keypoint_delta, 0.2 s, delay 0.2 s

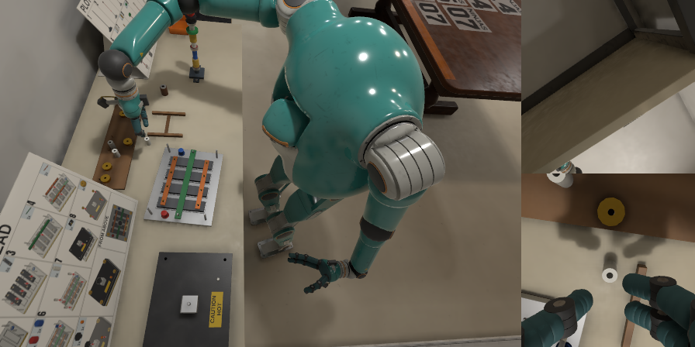R -298 697 537, 0 100 -1, -24 1 97, 22, tips 0 -20 145, 12 19 146, -12 20 147. L 246 934 147, -98 -14 -11, 17 -58 -79, 126, tips 0 75 145, 12 -74 147, -12 -74 147. Base. Camera 1544, 10 86 49, 99 -12 0

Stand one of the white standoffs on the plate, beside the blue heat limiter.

R500512500492499498507499500t500500500i500500500m500500500 B500500500
